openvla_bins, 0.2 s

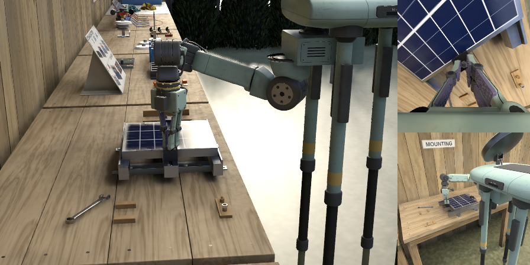R -81 24 1536, 1 95 31, 87 14 -47, 11. Base. Camera 599, -1 -95 -31

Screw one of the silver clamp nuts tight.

128 128 128 128 131 129 0 128 128 128
